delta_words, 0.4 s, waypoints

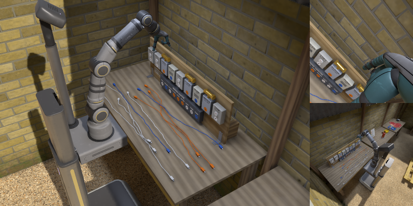R 28 755 1402, 0 100 0, 85 0 52, 61, tips 13 -11 103, 13 89 104, 5 36 63. Base. Camera 1318, -1 63 78, 100 1 0

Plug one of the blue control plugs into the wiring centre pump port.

R right 1 away 1 tipaway 0 open 1t500500500i501500500m500500500 B553507480
